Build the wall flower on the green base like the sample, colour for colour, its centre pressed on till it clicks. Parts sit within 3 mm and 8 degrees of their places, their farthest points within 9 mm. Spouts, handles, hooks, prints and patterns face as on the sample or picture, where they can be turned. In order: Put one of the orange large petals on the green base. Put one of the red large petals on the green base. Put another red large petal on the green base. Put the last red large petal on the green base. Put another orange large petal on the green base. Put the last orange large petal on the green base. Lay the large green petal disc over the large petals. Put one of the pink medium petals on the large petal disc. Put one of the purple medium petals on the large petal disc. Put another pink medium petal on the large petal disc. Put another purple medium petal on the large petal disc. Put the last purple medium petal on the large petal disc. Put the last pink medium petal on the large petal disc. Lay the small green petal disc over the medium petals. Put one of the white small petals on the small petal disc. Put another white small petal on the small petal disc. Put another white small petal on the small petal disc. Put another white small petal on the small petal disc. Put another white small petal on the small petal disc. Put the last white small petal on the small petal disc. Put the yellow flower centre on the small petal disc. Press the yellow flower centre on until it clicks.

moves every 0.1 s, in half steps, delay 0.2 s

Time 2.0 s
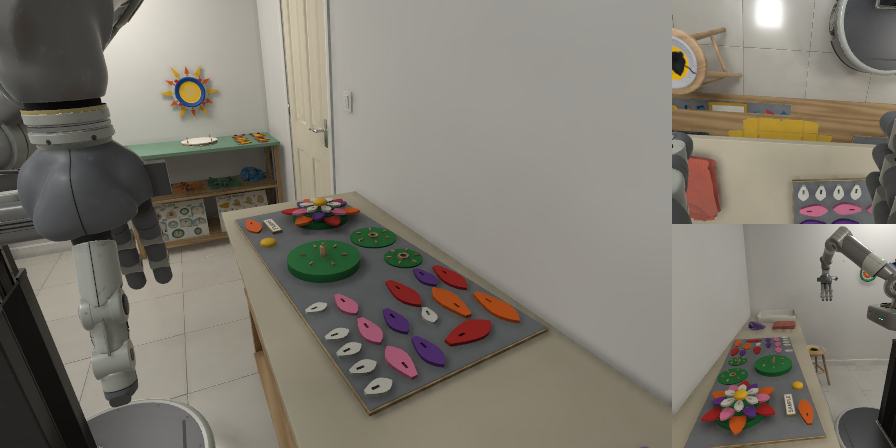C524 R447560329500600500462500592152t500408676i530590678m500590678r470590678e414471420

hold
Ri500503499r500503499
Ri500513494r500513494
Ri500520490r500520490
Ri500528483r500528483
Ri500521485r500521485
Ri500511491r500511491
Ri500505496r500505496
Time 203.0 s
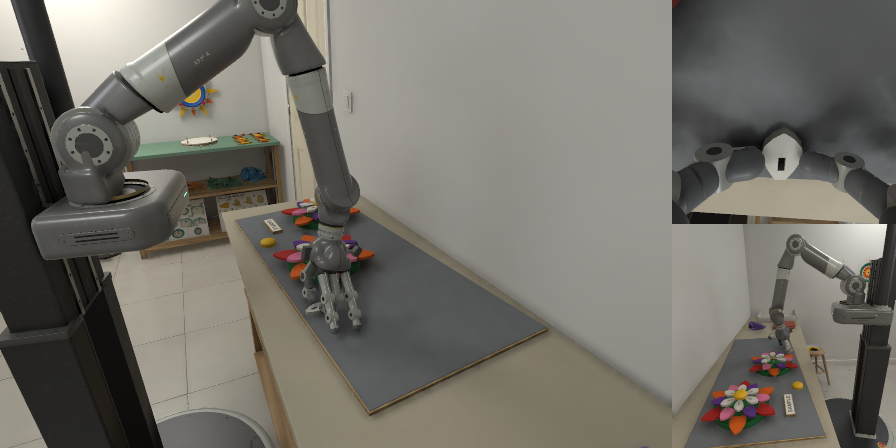C524 R486638441481596479555493417026t500473658i530615665m500522660r470617663e470477446

R500448520500488500500
R497438538500476502500
R495434555500466502500
R494436575498454502500e452460524
R492442591498444502500
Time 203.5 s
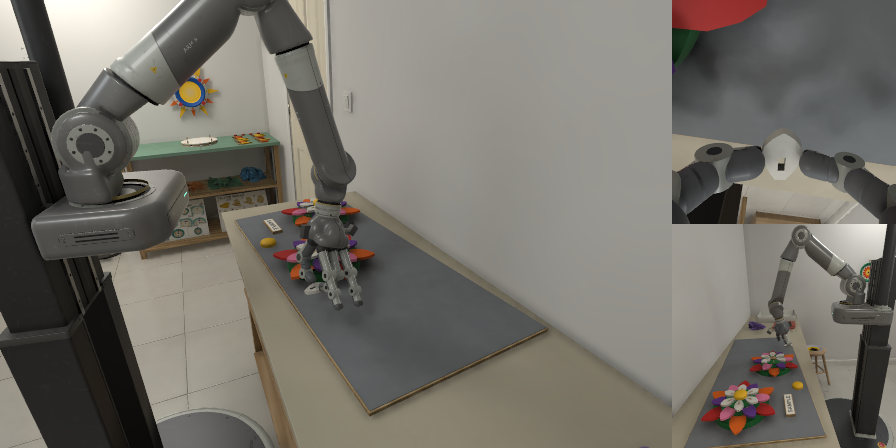C524 R485623448484596477568494427026t500473658i530614666m500522660r470617664e460466448

R491454603500436502500
R491468609500432502500
R491488609498432502500
R491506607498434502500
R491516607500434502500
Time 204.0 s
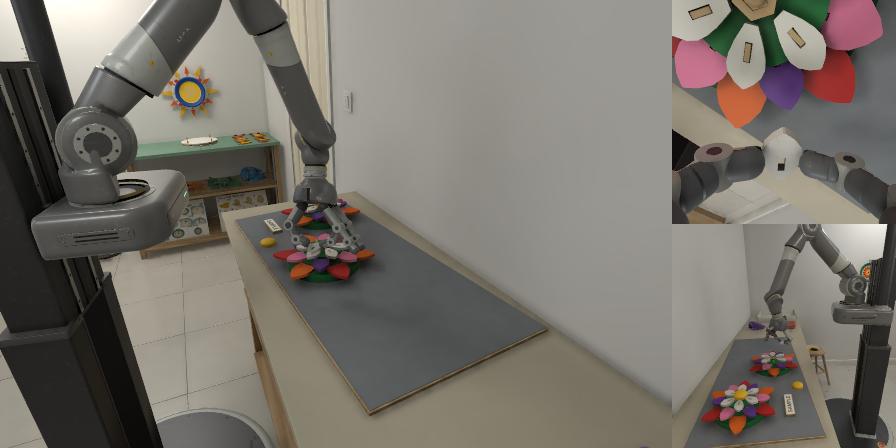C524 R483612479501596471599495486026t500473658i530614666m500522660r470617664e449461459

R491522605500434500500
R492524595500440500500
R493526581500450500500
R495526561502462500500
R496522543502472500500
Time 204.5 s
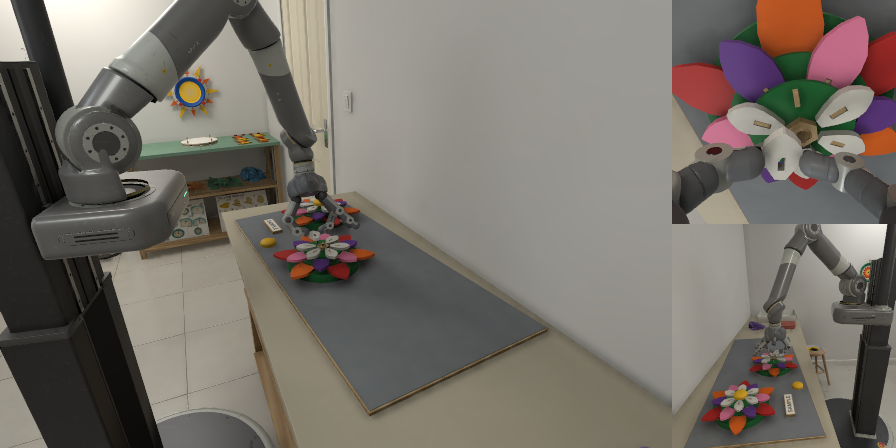C524 R481619505515595474591496540026t500473658i530614666m500522660r470617664e447469474

R498516524502484500500
R499510510502492500500
R500506502
R500502500500500500500e506502498
Re506502496
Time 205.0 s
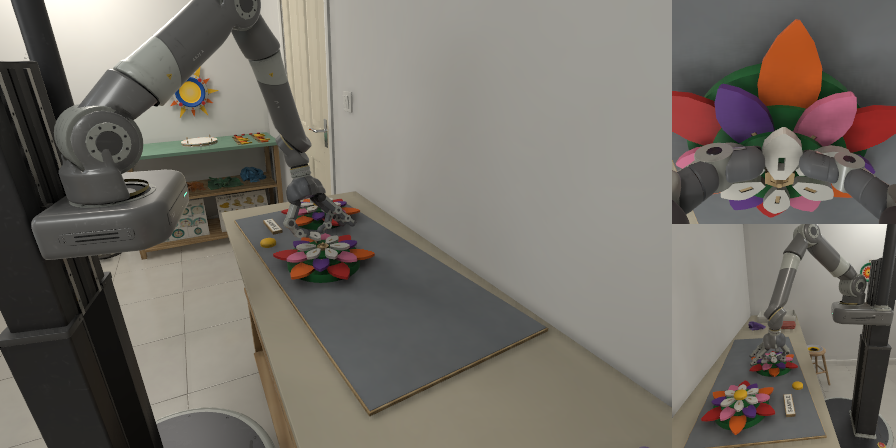C524 R481622510518596477586496550026t500473658i530614666m500522660r470617664e447472478

hold
hold
R500502500
R502506500500498500500
R502508500
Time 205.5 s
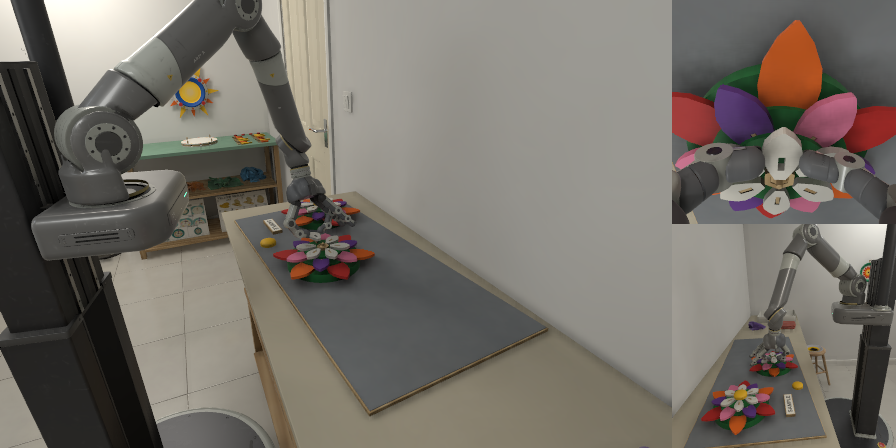C524 R481622510518596477586496550026t500473658i530614666m500522660r470617664e447473477

R500506500
R498504498
R498504496
R500504496
R502504498
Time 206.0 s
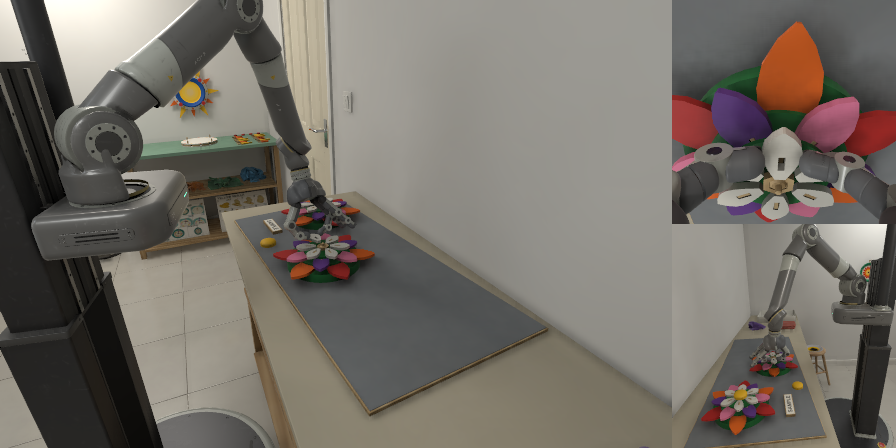C524 R481624510518596477586496551026t500473658i530614666m500522660r470617664e448474478

R502504500
R500506500
R500506500
R500504500
hold
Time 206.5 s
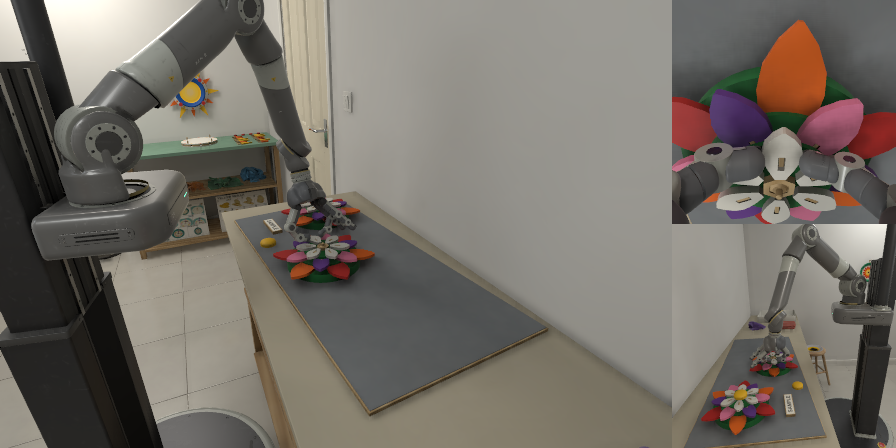C524 R481626510518596477586496551026t500473658i530614666m500522660r470617664e448475479

hold
Rt500501500m500498500
Rt500500499m500499500
Rt500498500m500502500
Rt500497500m500503500
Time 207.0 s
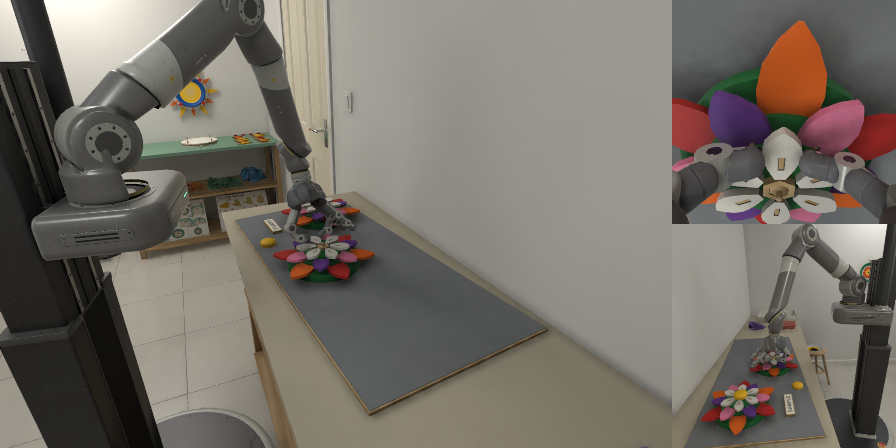C524 R481626510518596477586496551026t500473658i530614666m500522660r470617664e448475479

Rt500496500i500501499m500506500r500501499
Rt500498500i500506495r500504497
Ri500508494r500506495
Ri500508494r500505496
R500496500i500505496r500505496
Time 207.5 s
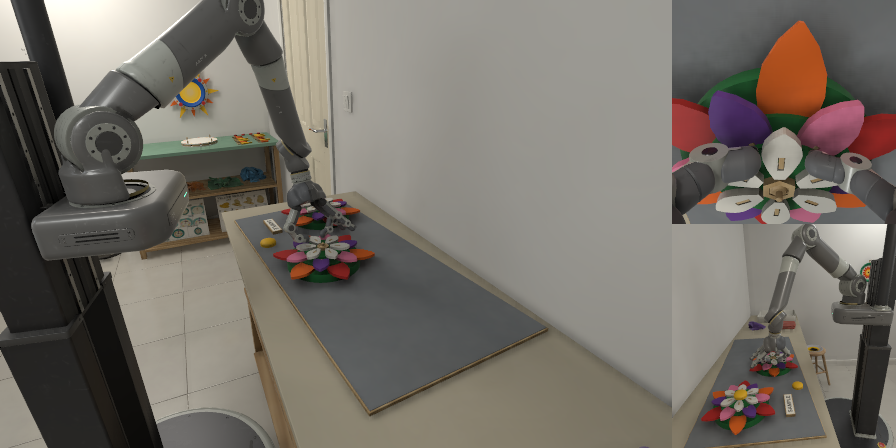C524 R481626510518596477586496551035t500470658i530620661m500528660r470620661e448475479

R500490500i500502498r500504497
R496486500500498500500i500502498
R490490503502494500500
R481494510504486502500t500493501i500503497m500508502
R469492517506476503500t500492502r500501499
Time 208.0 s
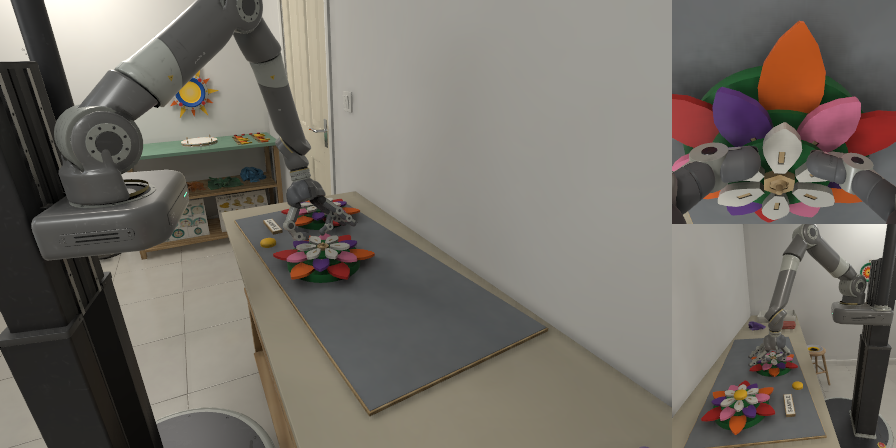C524 R479624510519596479584495554036t500469658i530622659m500528661r470624658e447473478

R456490524508466505500
R440494529509456507500i500504496
R431502536511448509500
R423510541511442511500
R421514543511438513500
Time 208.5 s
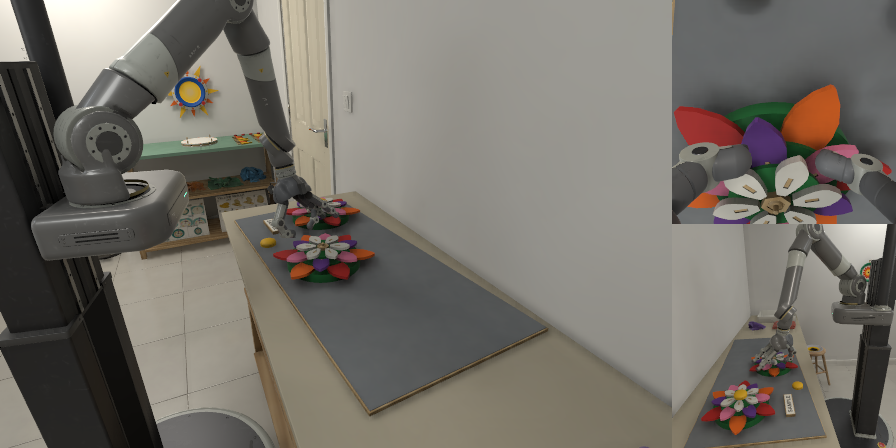C524 R466622518519598493561494579050t500462660i530622659m500536662r470625657e443468476

R421520543509438515500
R429524538507446515500
R439524533505454514500
R452520528505462512500
R463518519503472510500
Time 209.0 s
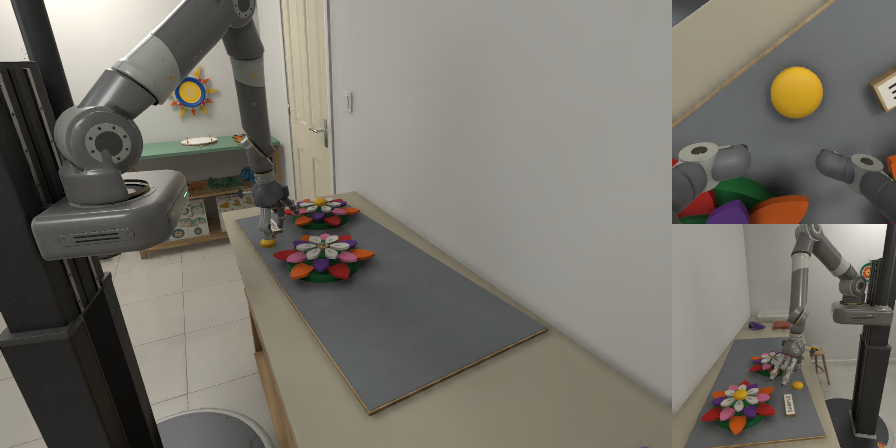C524 R444628530505600507508492599051t500462660i530622659m500536662r470625657e446472478

R477516512501482506500
R491512507500492504500
R496506502
hold
R500500500500498500500
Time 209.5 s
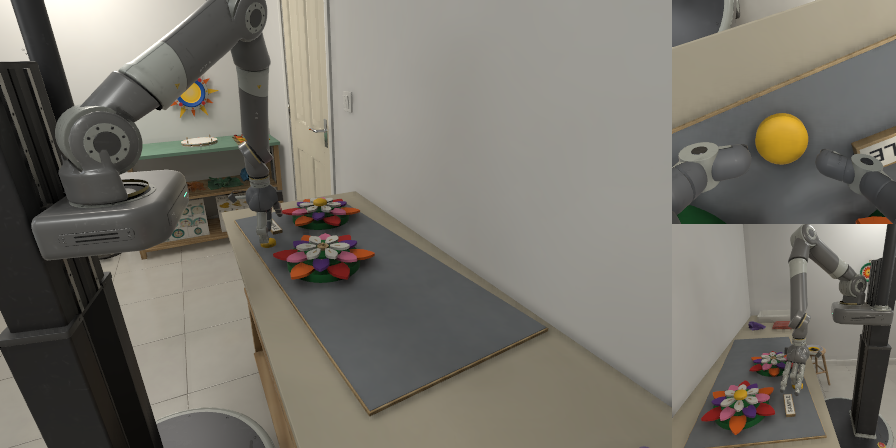C524 R440632532500600508497492600051t500462660i530622659m500536662r470625657e450477479

hold
hold
R500510498
R500520498e505514510
R502524500e505518512
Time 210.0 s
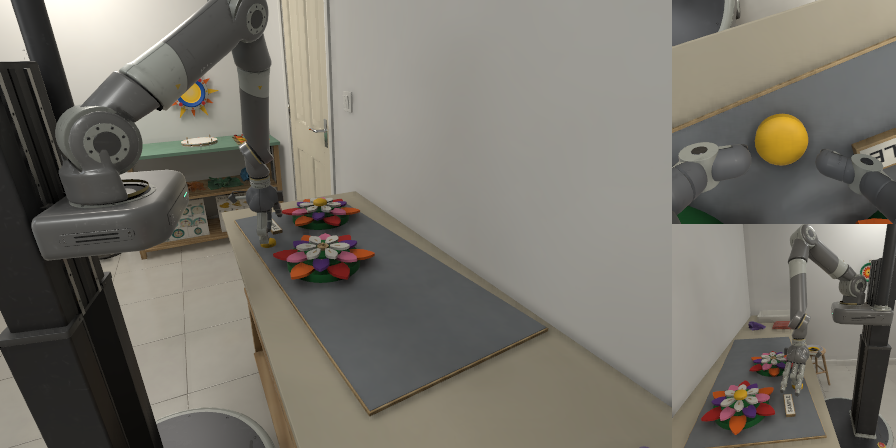C524 R440633532500600508496492600051t500462660i530622659m500536662r470625657e450477479

R502524500e501516514
R500518500
R500512502t500505498i500503497m500496498
R500508500t500506498m500495498
hold
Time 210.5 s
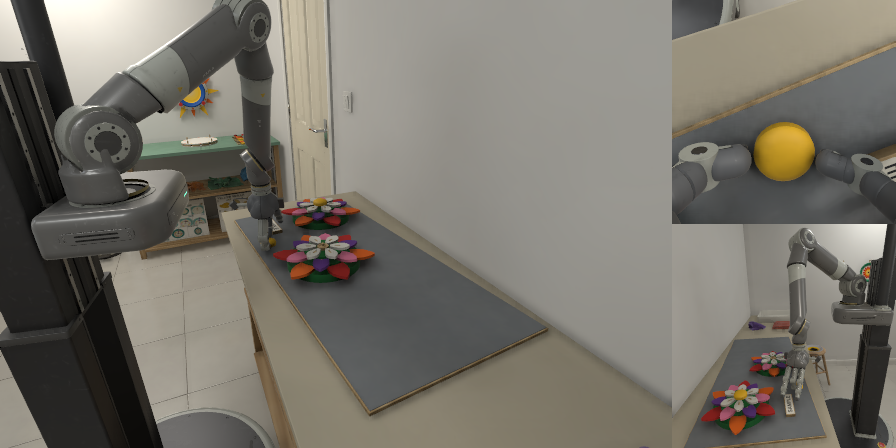C524 R440638533500600508496492600049t500463660i530622660m500535662r470625657e451481482

Rt500498500m500501500
Rt500499500i500502498m500497499r500498502
Rt500501500i500499500m500496499r500494505
Ri500499501r500493506
Rt500504498i500499500m500496498r500493506
Ri500501499r500493505
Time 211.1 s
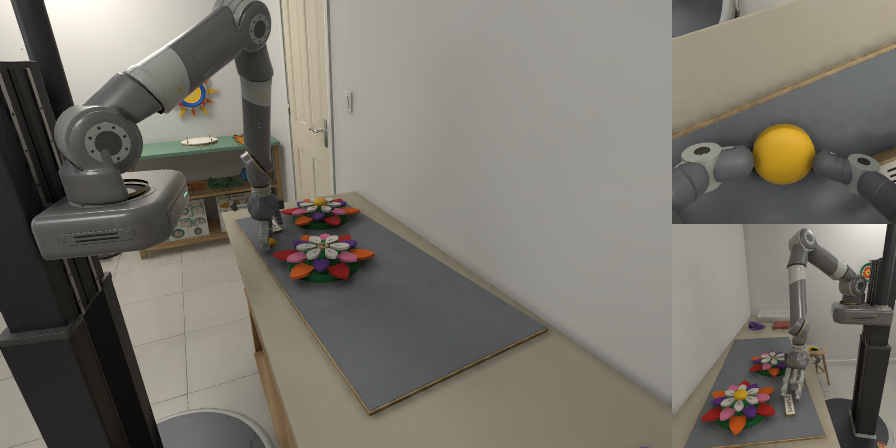C524 R440639532500600508496492600044t500465658i530618663m500532661r470621660e450482483

R500498500t500505498m500494498r500496503
R500490500i500495503r500497502
R502478498i500495504r500497502
R508462495i500494504r500496502
R515448491i500495503r500496503
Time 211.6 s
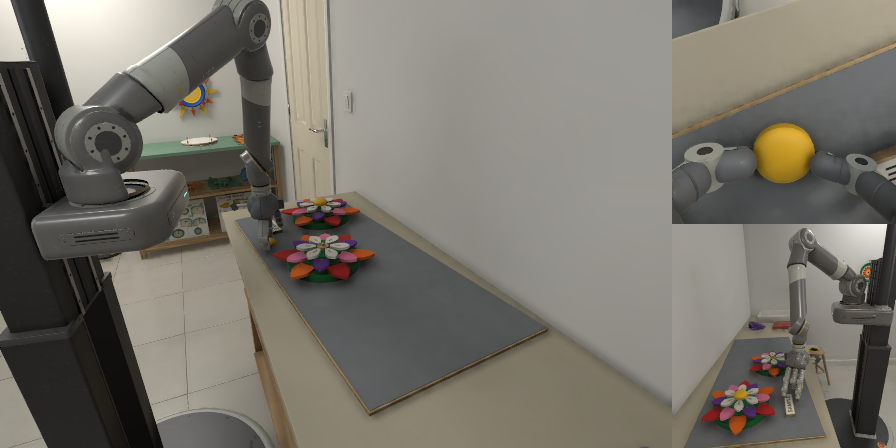C524 R440636532500600508496492600041t500467657i530614665m500531660r470613666e450480481

R530438479i500496503r500496503
R547436468i500495503r500495503
R565440456i500494504r500495503
R580448445i500495503m500496499r500496502
R591462438498502500500
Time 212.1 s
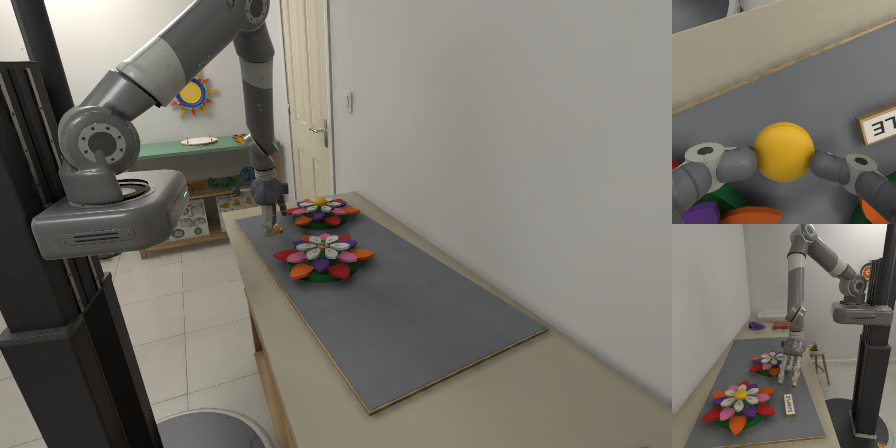C524 R451620525500600509496491600040t500467658i530607670m500530660r470606670e454469464

R599478433i500500499m500497499r500500499
R601492433498500500500i500502499r500502499
R597498436498500500500t500502500i500504498r500504498e536514431
R586500443i500504498r500504498
R572500452498500500500
